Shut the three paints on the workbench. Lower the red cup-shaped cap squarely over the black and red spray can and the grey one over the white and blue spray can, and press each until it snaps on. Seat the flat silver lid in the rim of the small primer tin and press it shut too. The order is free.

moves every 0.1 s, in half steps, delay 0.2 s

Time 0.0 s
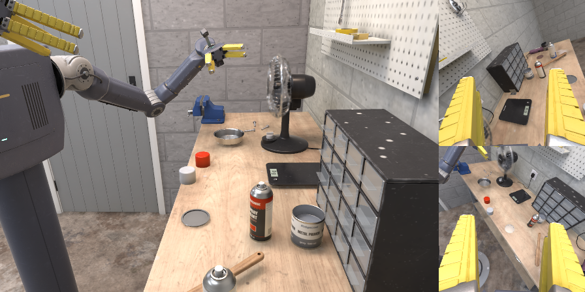C523 R424511406563550560572492431110e398539308 L506537539536507407412536469110e420590595

hold
R507506510
R518514522499502503497
R532526542497502504500
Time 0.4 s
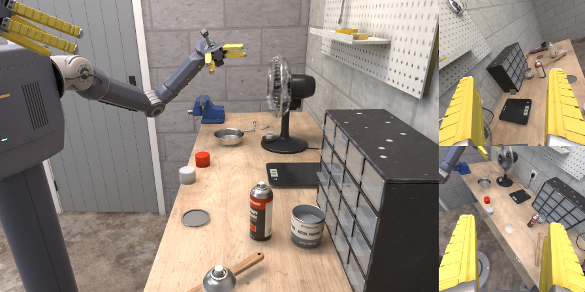C523 R424511406563550560572492431110e398539308 L506537539536507407412536469110e420590595

R546538560496504504500
R552548572496504506500
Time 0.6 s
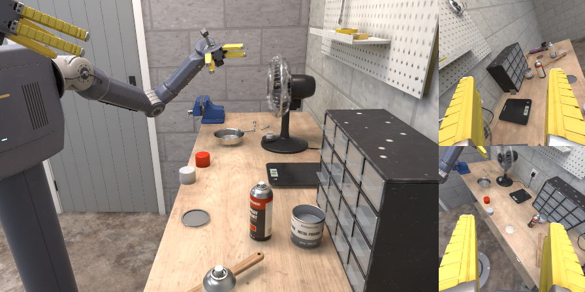C523 R426512408563550559572492431110e400539309 L506537539536507407412536469110e420590595

R551552575495504507496
R548558574495504507500e558512563
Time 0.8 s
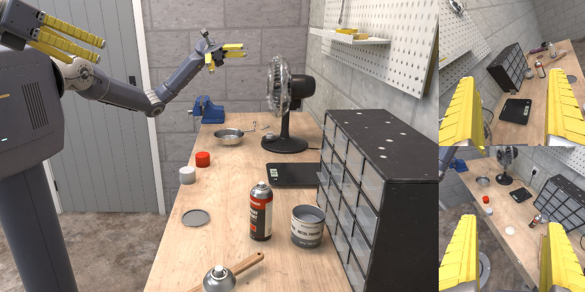C523 R432517416563553557571492430107e405538313 L506537539536507407412536469110e420590595

R543564572496504506500
R536572572496504506500
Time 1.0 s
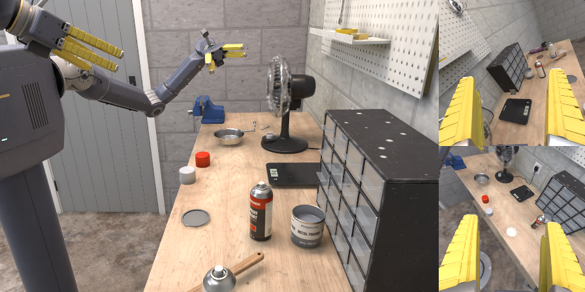C523 R437523424562556555570493429103e411538319 L506537539536507407412536469110e420590595

R532576569496504506496
R530578568496504506500
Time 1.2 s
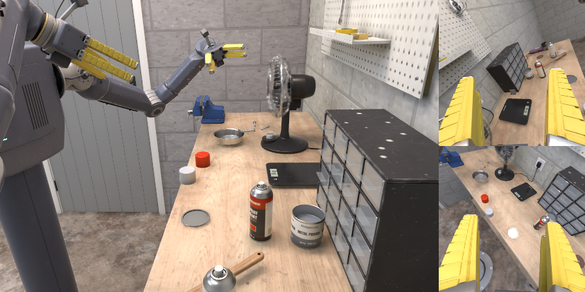C523 R442530431561558554569494428103e417540326 L506537539536507407412536469110e420590595

R526580565495504507500
R522582565495504507500
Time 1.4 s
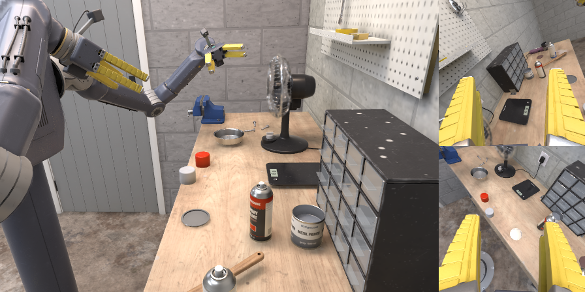C523 R444536437561560552569494427100e422543332 L506537539536507407412536469110e420590595

R521584563496504506496
R521586563497504508500e525532555
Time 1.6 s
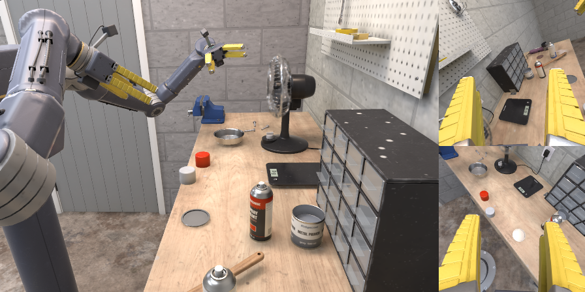C523 R448546445559563550567495426100e426546338 L506537539536507407412536469110e420590595

R518586563497504508500e522518549
R518586563496504506500e521508547
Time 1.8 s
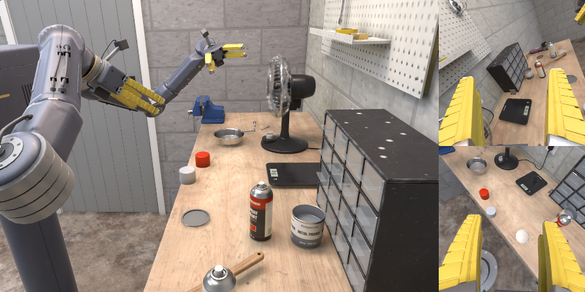C523 R450555452559565548567495425096e429549344 L506537539536507407412536469110e420590595

R518586563496504506496e520500548
R520586562496504506500e520506553
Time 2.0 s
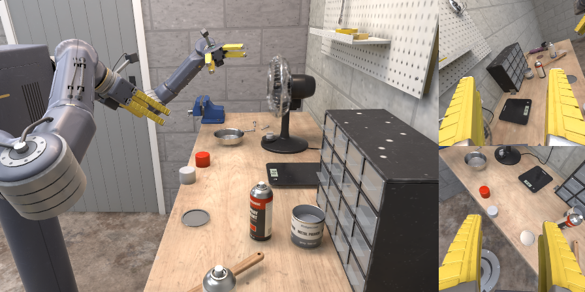C523 R452564459557567547566496425096e431551349 L506537539536507407412536469110e420590595

R520584562497502508500e519506555
R518586563497502508500e520500557
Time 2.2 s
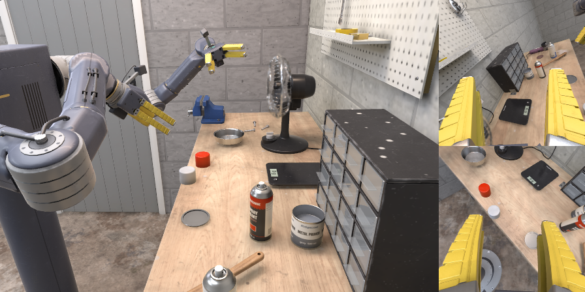C523 R454573465557569545564497424092e434552355 L506537539536507407412536469110e420590595

R518586563497504508496e518506563
R518586563496504509500e515522566
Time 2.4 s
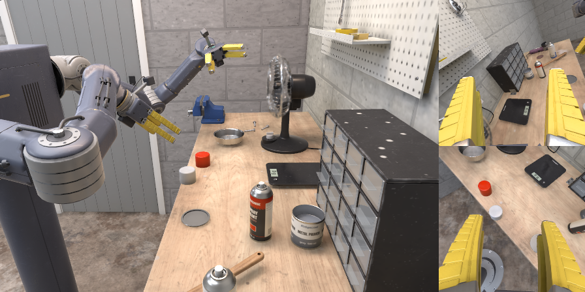C523 R456580470555571544564497423092e436552361 L506537539536507407412536469110e420590595

R518586563496502509500e513520567
R518584563496502506500e509526567
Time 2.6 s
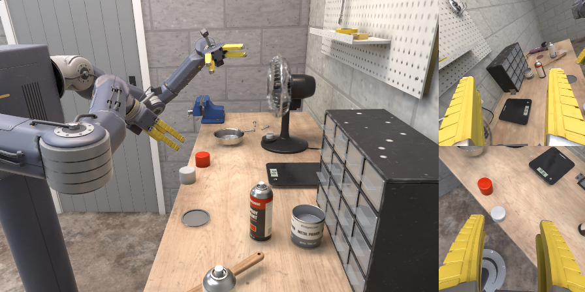C523 R458591479554574541563498422089e438552367 L506537539536507407412536469110e420590595

R517584561496504506497e505540567
R515574553499504507500e498548559
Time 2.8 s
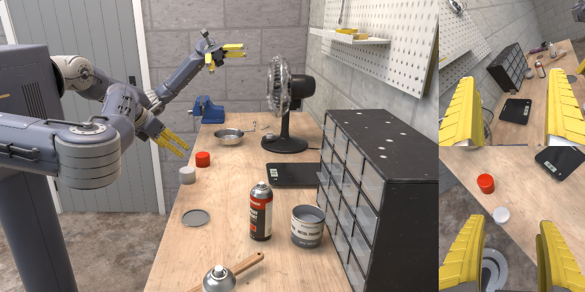C523 R460600485552576540562499422089e439555374 L506537539536507407412536469110e420590595

R513560543498502505500
R507536528
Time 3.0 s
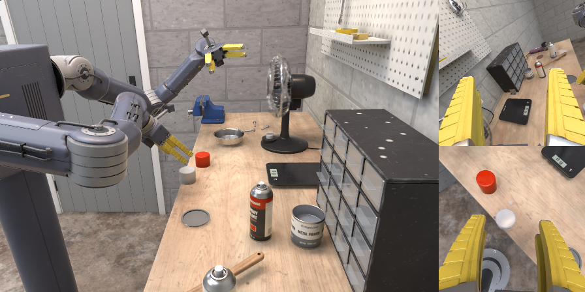C523 R461607490551577538561499421087e440559382 L506537539536507407412536469110e420590595

R504516512
hold
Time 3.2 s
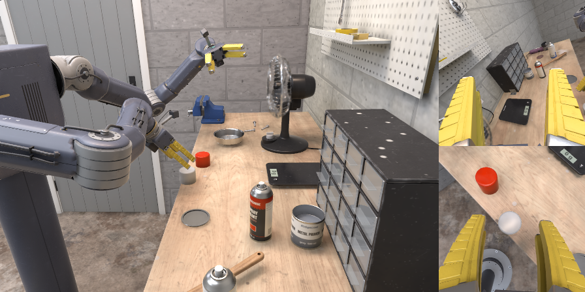C523 R463614495549579537561499420086e439563387 L506537539536507407412536469110e420590595

hold
R501502502
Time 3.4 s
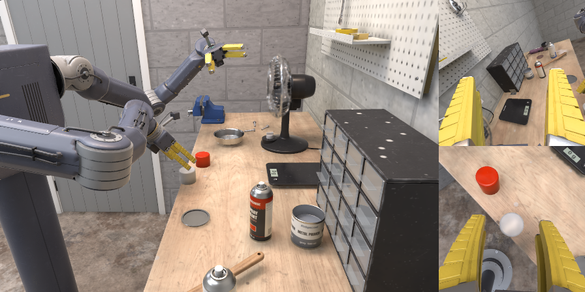C523 R463615496549579537561499420087e439564388 L506537539536507407412536469110e420590595

R506510504
R513524507
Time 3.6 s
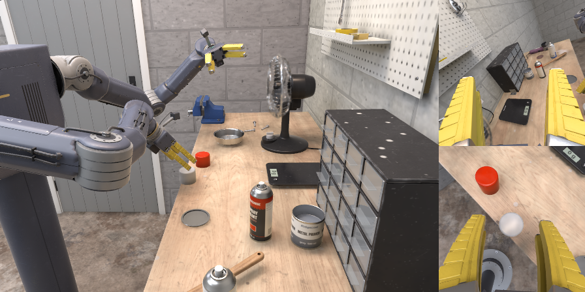C523 R463615496549579537561500420087e439564388 L506537539536507407412536469110e420590595

R516538510
R517548512500500500497
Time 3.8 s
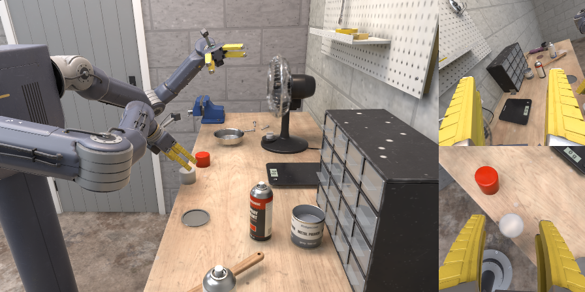C523 R464617497549579537561500421087e439565389 L506537539536507407412536469110e420590595

R513552507e494522510
R506548504500500500484e498508505
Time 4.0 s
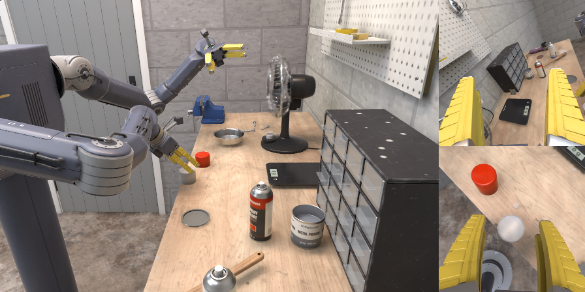C523 R466621498549579537561500420087e438568390 L506537539536507407412536469110e420590595

R500538500e500502504
R500528500e499502503
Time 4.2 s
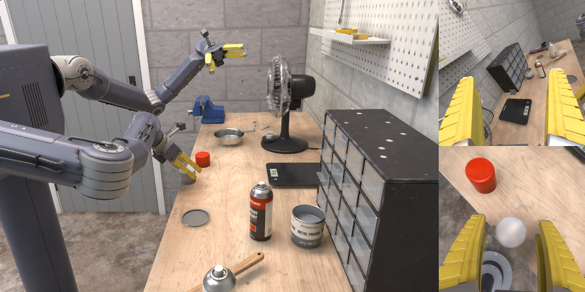C523 R467627499549579537561500420084e438571391 L506537539536507407412536469110e420590595

R500516500e501500502
hold
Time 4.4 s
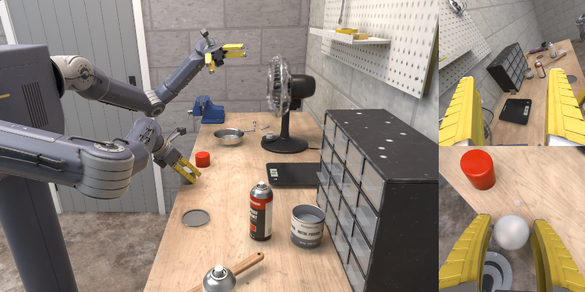C523 R467630499549579537561500420071e438571391 L506537539536507407412536469110e420590595

hold
R500498500500500500467
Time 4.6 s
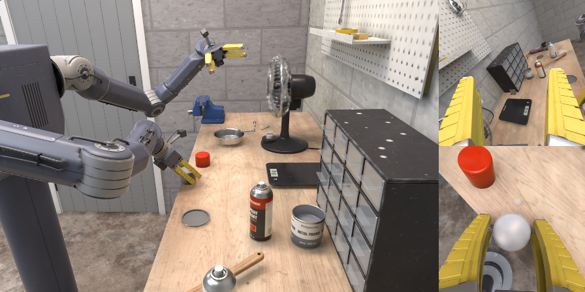C523 R467632499549579537561500420071e438571392 L506537539536507407412536469110e420590595

hold
hold
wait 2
